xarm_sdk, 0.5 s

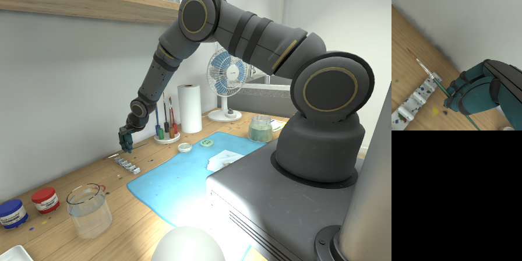R 599 220 809, 4 7 -100, 96 26 5, 2, tips 13 32 105, 20 47 105, 6 45 106. Base. Camera -58 366 1128, 75 -54 -39, -60 -80 -6
arm.set_servo_cartesian([599.1, 219.6, 808.6, 177.0, -3.3, 105.1])
arm.set_gripper_position(19)
arm.move_thumb(13.0, 31.9, 104.7)
arm.move_index(20.0, 47.2, 105.4)
arm.move_middle(5.6, 45.2, 105.7)
base.move(0.0, 0.0, 0.0)

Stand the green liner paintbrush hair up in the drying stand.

arm.set_servo_cartesian([600.6, 219.8, 822.1, 171.6, -6.7, 102.0])
arm.set_gripper_position(3)
arm.move_thumb(13.0, 35.3, 103.0)
arm.move_index(19.3, 45.2, 104.4)
arm.move_middle(4.8, 43.8, 105.3)
base.move(0.1, 0.0, 0.0)
